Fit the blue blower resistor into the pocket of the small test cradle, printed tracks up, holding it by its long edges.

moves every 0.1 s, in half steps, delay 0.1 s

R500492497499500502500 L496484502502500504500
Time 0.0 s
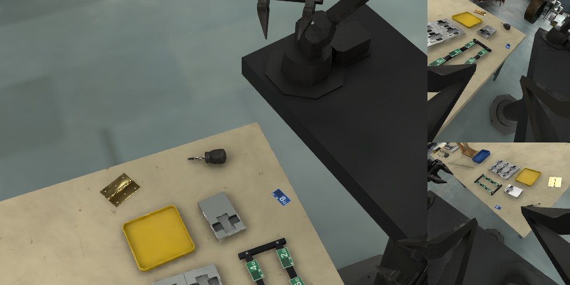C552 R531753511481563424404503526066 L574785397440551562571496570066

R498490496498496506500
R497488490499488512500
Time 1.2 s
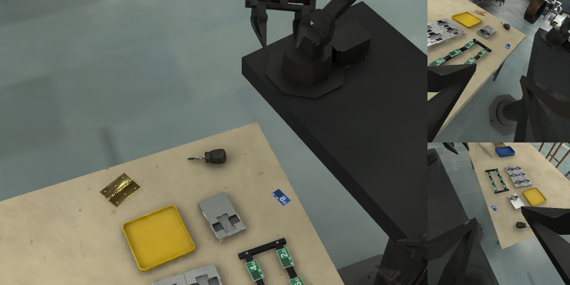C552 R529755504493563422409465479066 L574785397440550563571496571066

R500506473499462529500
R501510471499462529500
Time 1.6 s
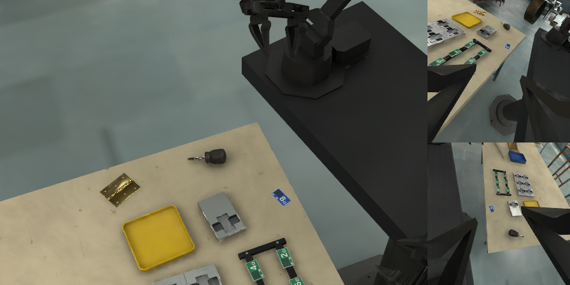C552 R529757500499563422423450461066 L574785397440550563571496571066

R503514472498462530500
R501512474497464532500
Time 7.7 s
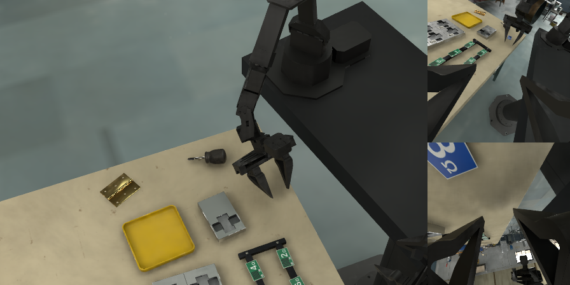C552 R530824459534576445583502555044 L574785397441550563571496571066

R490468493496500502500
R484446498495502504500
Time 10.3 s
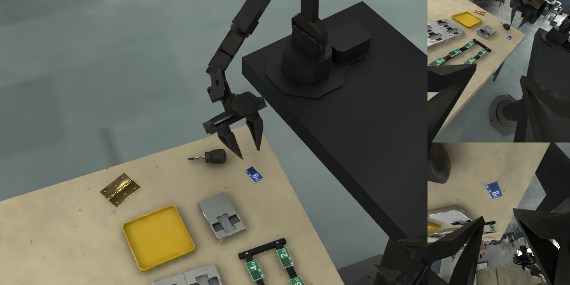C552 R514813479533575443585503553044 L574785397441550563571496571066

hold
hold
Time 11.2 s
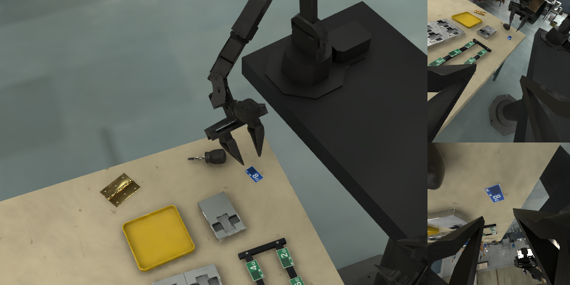C552 R515818477533576443585503553044 L574785397441550563571496571066

R505526489
R503516492
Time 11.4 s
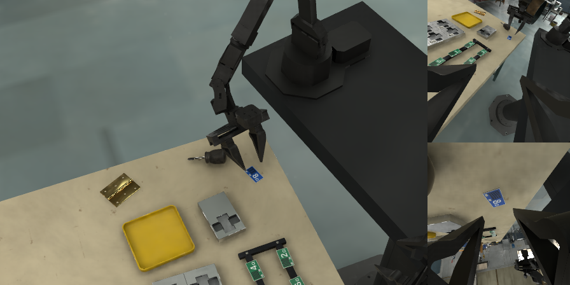C552 R516822476533576443585503553044 L574785397441550563571496571066

R502506494
hold
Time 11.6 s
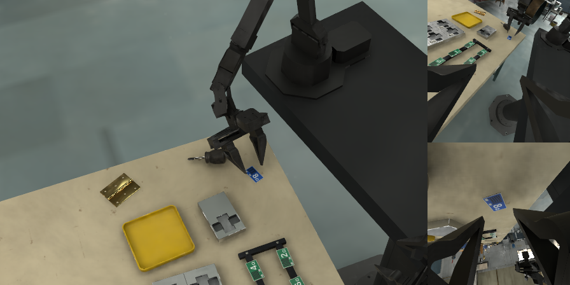C552 R516823476533576443585503553044 L574785397441550563571496571066

hold
hold
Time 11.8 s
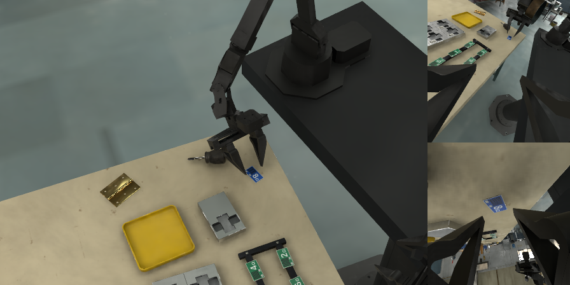C552 R516823476533576443585503553044 L574785397441550563571496571066

R500502493
R500506490
R501510488
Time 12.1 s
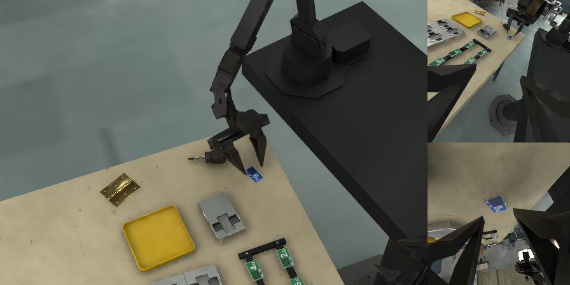C552 R516824476533576443585503553044 L574785397441550563571496571066

R501510488499498502500
R502512494500498500500
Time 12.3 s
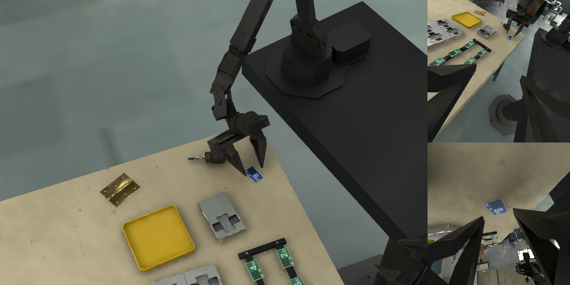C552 R516825475533576443585502553044 L574785397441550563571496571066

R504510498500498500500
R501506498500498500500
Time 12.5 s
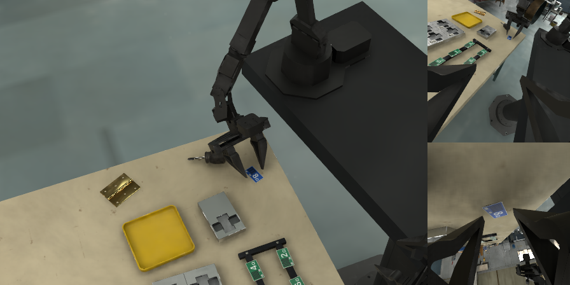C552 R517827475533576444585502553044 L574785397441550563571496571066

R503506500500498500460
R503506500502498501460
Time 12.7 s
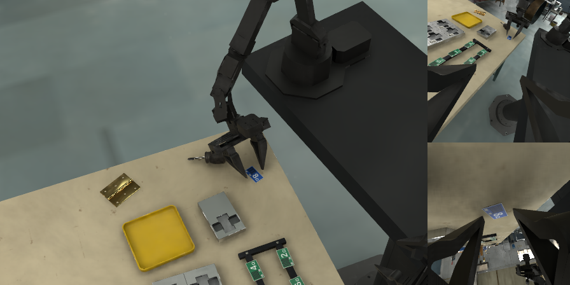C552 R517827475533576444585502553044 L574785397441550563571496571066

R503506500502498501460
R503506500502498501476
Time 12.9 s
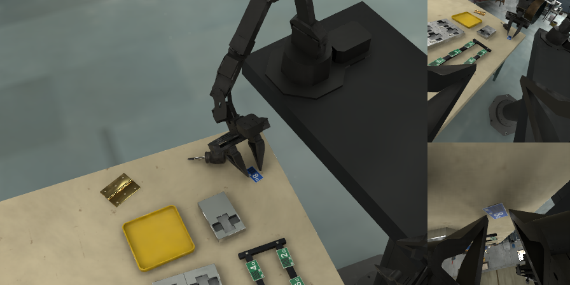C552 R516827475533575444585502553024 L574785397441550563571496571066

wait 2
R497480493498498503500
R493456485497500505500
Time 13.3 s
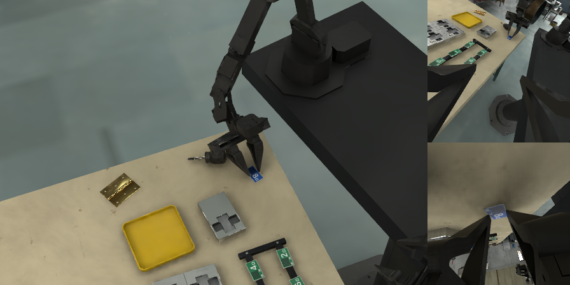C552 R516827475533576444585502553024 L574785397441550563571496571066

R484434474494504508500
R473418459491506516500
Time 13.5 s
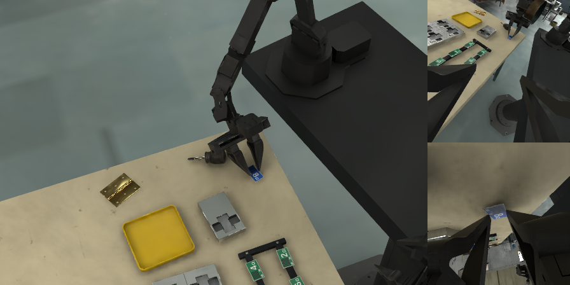C552 R516824475533576444585501552024 L574785397441550563571496571066

R463418442490506520500
R457424425491506523500
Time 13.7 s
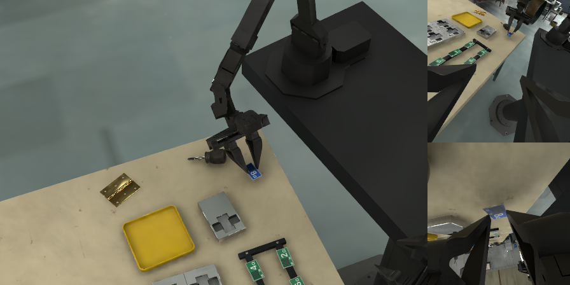C552 R514819472529577443587505550024 L574785397441550563571496571066

R453442410492506521500
R452458399494508518500
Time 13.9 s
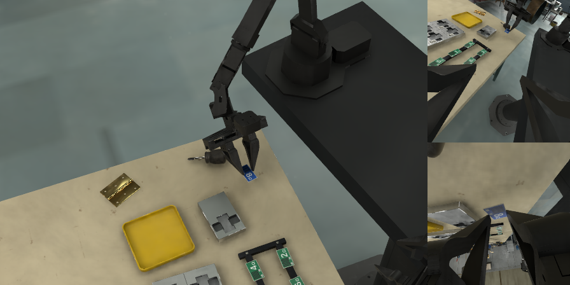C552 R511815466524577441587510548024 L574785397441550563571496571066

R447472396496508517500
R442482395496508517500
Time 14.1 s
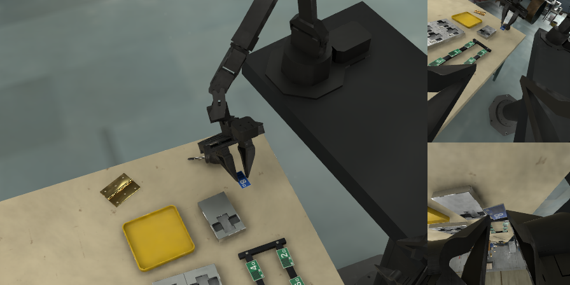C552 R507814459519578440588513546024 L574785397441550563571496570066

R444488403494506518500
R448494414494506518500
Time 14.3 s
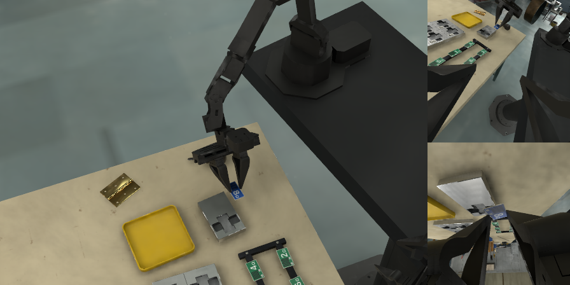C552 R502814451515578440588517544024 L574785397441550563571496570066

R460496429495504514500
R471496445495504511500
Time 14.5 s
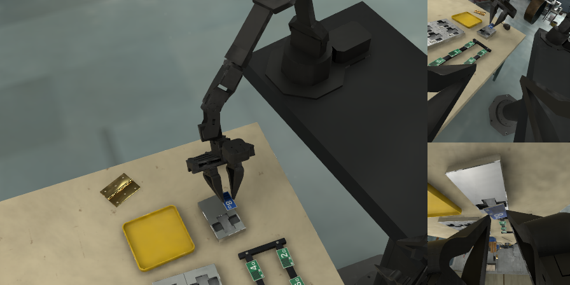C552 R499815446511579439588520542024 L574785397441550563571496570066

R479492460
R487490474
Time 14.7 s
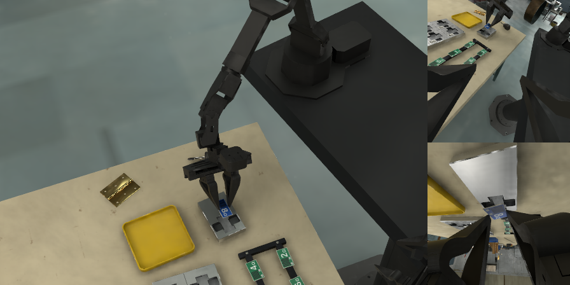C552 R497816444509579439588522542024 L574785397441550563571496570066

hold
R494484484495500504500
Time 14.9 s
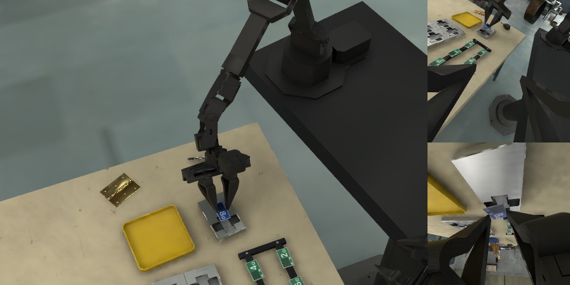C552 R497816443509579439588522541024 L574785397441550563571496570066

hold
hold
R500490486
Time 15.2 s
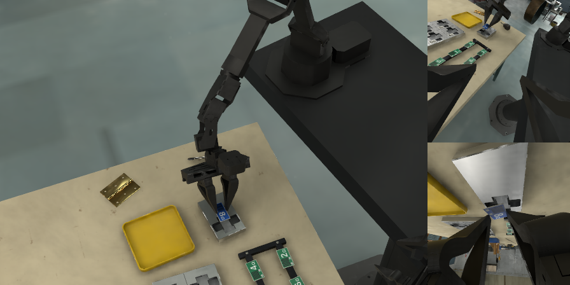C552 R497816443508579439588522541024 L574785397441550563571496570066

R503500482
R504508481494500505500
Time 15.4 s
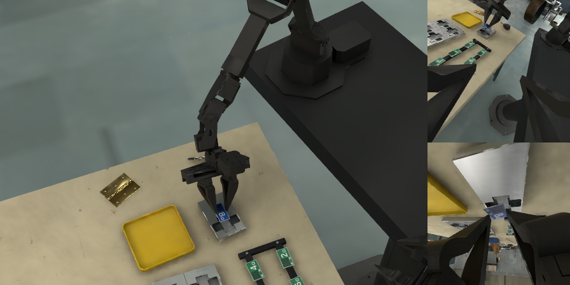C552 R496817442508579439588523541024 L574785397441550563571496570066

R504510481
R504508483495500504500
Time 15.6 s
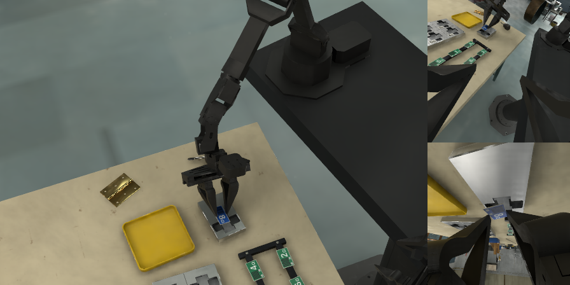C552 R497818441507578438588525541024 L574785397441550563571496570066

hold
R503498492496500502500
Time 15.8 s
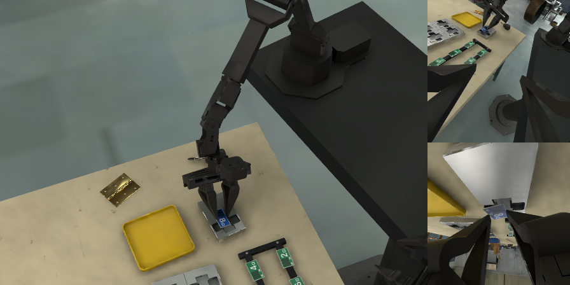C552 R497820440507578438588525541024 L574785397441550563571496570066

hold
hold
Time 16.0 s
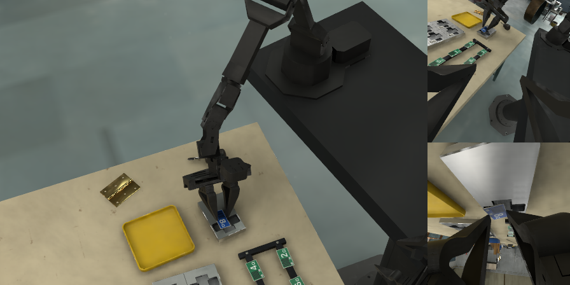C552 R497820440506578437588525540024 L574785397441550563571496570066

R503492495
hold
hold
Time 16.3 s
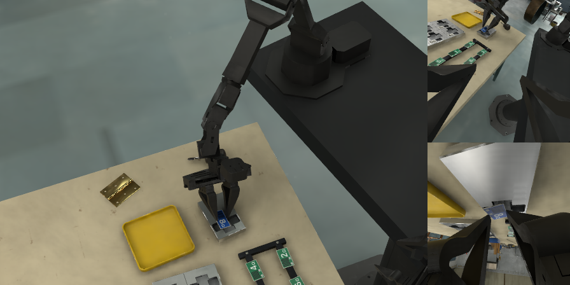C552 R497820441506578437588525540024 L574785397441550563571496570066

hold
R507496493
R510500493
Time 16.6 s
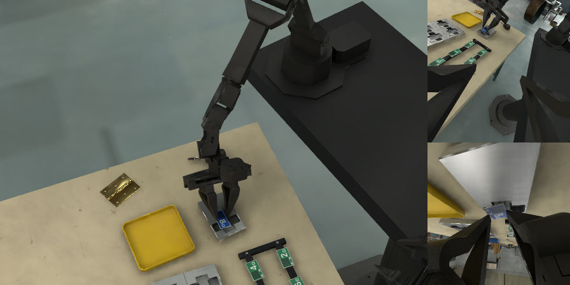C552 R497820441506577437588526540024 L574785397441550563571496570066

R511500491498500499500
R511496488498500496500
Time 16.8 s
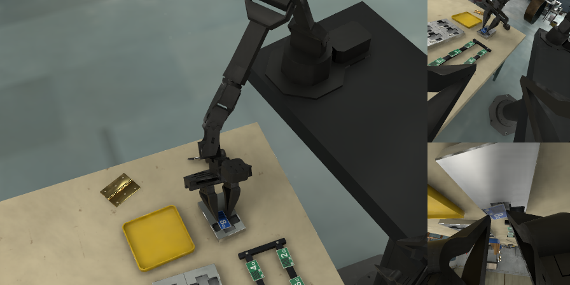C552 R498821440506578437588525540024 L574785397441550563571496570066

R510492490499500494500
R510490490499500494500
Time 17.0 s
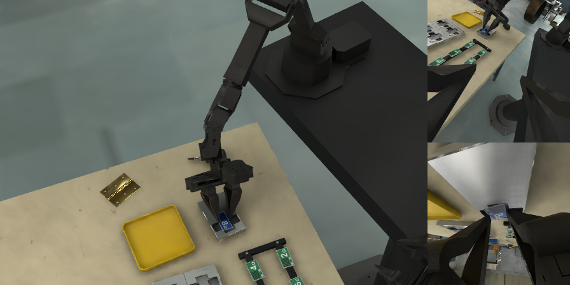C552 R498822440508578438589523540024 L574785397441550563571496570066

R508486489499500494500
R508486486498498496500
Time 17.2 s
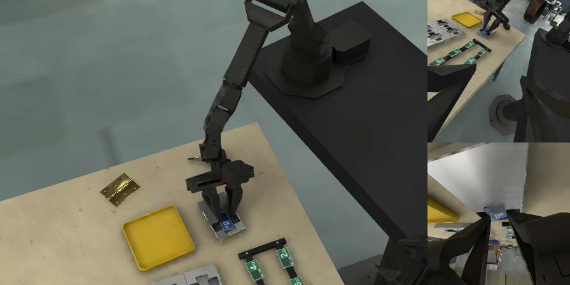C552 R499822441509578438589521540024 L574785397441550563571496570066

R507486483
R507488483498496499500
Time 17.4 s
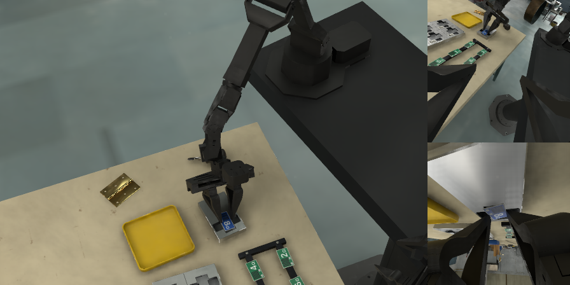C552 R499823440510578439589520540024 L574785397441550563571496570066

R503490485497498498500
R499490487496498495500
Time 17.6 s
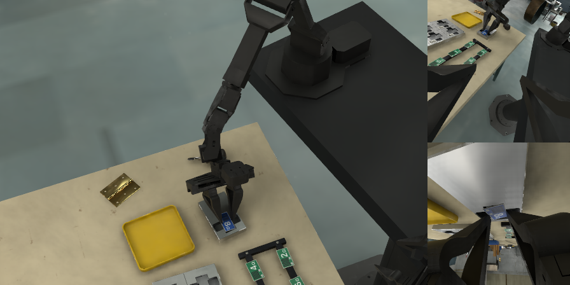C552 R499823440511578439589519541024 L574785397441550563571496570066

R498492489495498489500
R496494492494498484500
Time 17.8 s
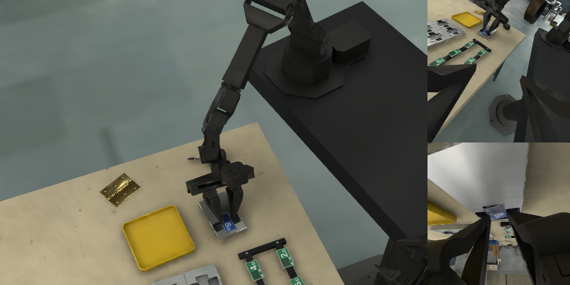C552 R500823440513578439590517541024 L574785397441550563571496570066

R496496492494500481500
R493494493493500478500
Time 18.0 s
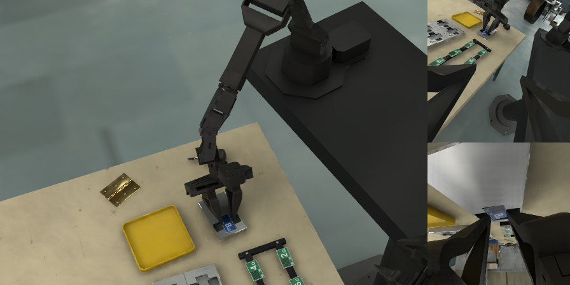C552 R500824440518577438590513541024 L574785397441550563571496570066

R493494493494500481500
R493492493495500487500
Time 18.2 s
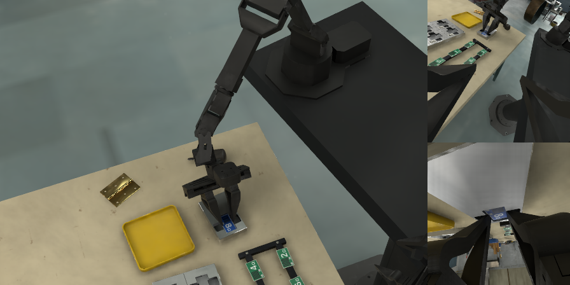C552 R500824440522575438591507541024 L574785397441550563571496570066

hold
hold
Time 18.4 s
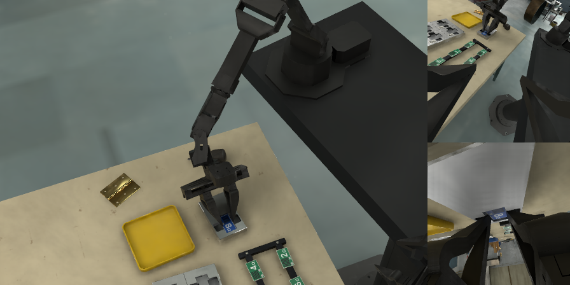C552 R500824440525574437591504541024 L574785397441550563571496570066

R496478492497500505500
hold
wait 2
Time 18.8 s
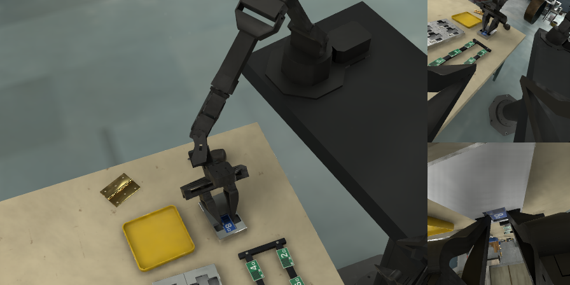C552 R500824440525574437591504541024 L574785397441550563571496570066

R496478492496500502500
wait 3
R494478491495500504510
hold
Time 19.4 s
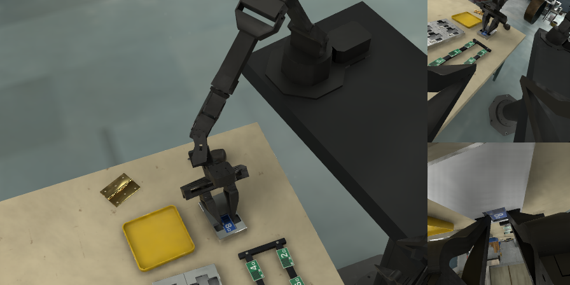C552 R500824440525574437591504541034 L574785397441550563571496570066

hold
hold
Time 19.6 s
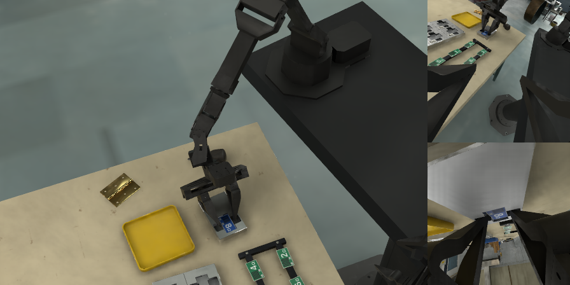C552 R500824440525574437591504541034 L574785397441550563571496570066

R494474491
R490454490494502505500
R487432491490502507500
R487410493
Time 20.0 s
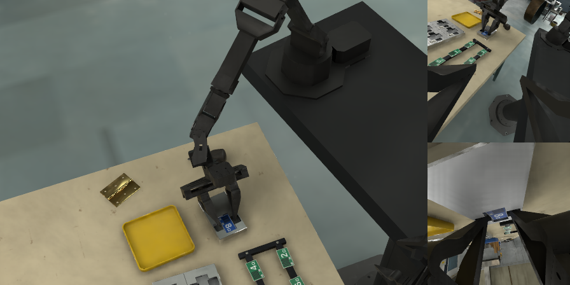C552 R500823440524574437591504541034 L574785397441550563571496570066

R487394498490502507532
R484388508
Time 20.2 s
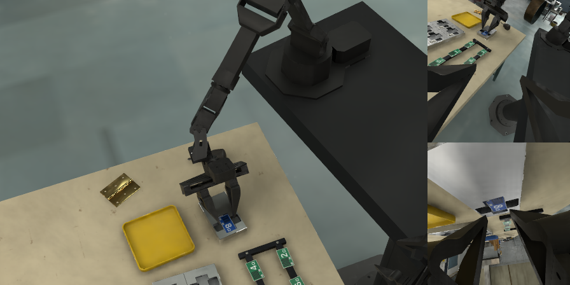C552 R499818440523573436591506540049 L574785397441550563571496570066

R480380518
R475376529
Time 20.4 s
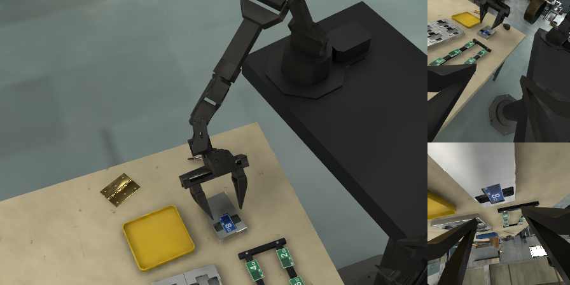C552 R499812441524574437591505540066 L574785397441550563571496570066

R470378535
R471392533
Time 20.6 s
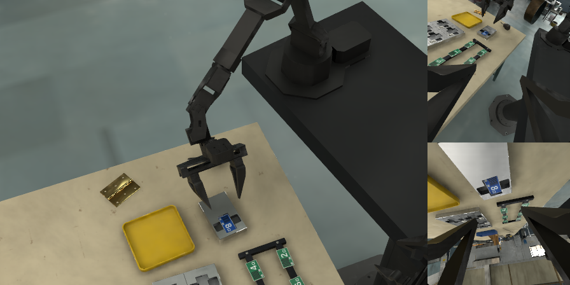C552 R498805444524574436591505540066 L574785397441550563571496570066

R474410526
R482432514
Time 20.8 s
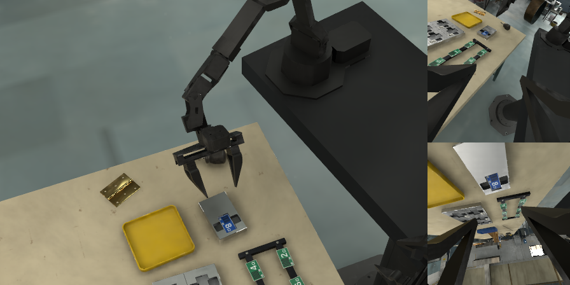C552 R496800447523573436591506540066 L574785397441550563571496570066

R488448503494500505500
hold
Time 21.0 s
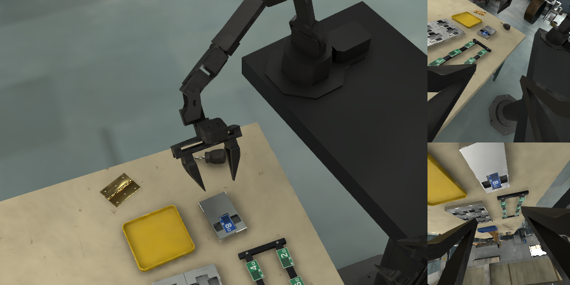C552 R496798448524574436591506540066 L574785397441550563571496570066

hold
hold
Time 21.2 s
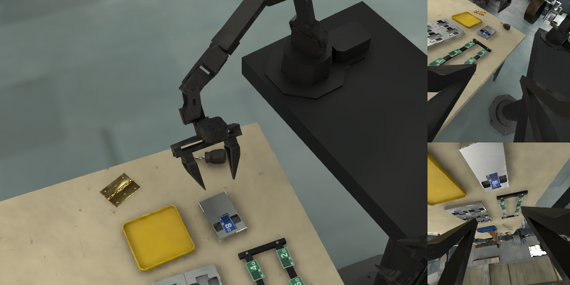C552 R496798448524574437591505541066 L574785397441550563571496570066

hold
hold
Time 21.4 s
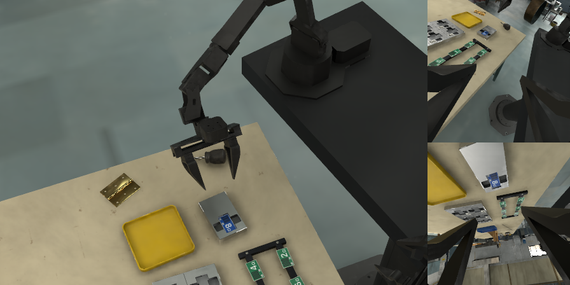C552 R496798448524574437591505541066 L574785397441550563571496570066

hold
hold
